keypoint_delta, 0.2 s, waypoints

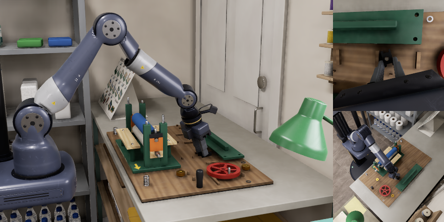R 123 501 1383, 27 94 19, 56 0 -83, 26. Base. Camera 1415, 0 25 97, 100 1 0

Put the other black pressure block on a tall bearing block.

R500482500503501497498501504 B500500500
